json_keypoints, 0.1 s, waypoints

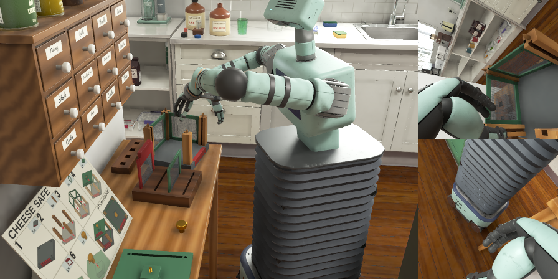R 215 -550 741, -11 -32 -94, -12 94 -31, 43, tips 13 12 105, 18 67 105, 4 67 106. L 469 -157 946, 36 2 -93, -16 99 -4, 26, tips 13 -20 105, 18 -59 105, 3 -59 105. Base. Camera 712 1263 1583, -22 -86 -45, -97 24 0
{"right": {"points": [228.4, -511.5, 853.5, 218.7, -579.5, 750.3, 211.3, -520.3, 731.0], "thumb": [13.0, 11.7, 104.6], "index": [18.0, 66.8, 105.3], "middle": [3.9, 67.1, 105.6]}, "left": {"points": [425.4, -159.9, 1058.0, 465.5, -134.2, 945.5, 472.9, -179.6, 947.1], "thumb": [12.9, -20.1, 104.9], "index": [17.6, -58.6, 105.4], "middle": [3.2, -58.8, 105.5]}, "base": [0.0, 0.0, 0.000]}

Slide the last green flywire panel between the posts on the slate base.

{"right": {"points": [228.8, -511.4, 853.5, 219.0, -579.4, 750.2, 211.6, -520.4, 731.0], "thumb": [13.1, 10.8, 104.6]}, "left": {"points": [446.6, -119.7, 1052.2, 475.2, -81.6, 939.6, 495.8, -123.6, 940.3], "thumb": [13.0, -20.2, 104.9], "index": [17.6, -58.7, 105.5], "middle": [4.2, -59.0, 105.4]}, "base": [0.0, -0.1, 0.000]}
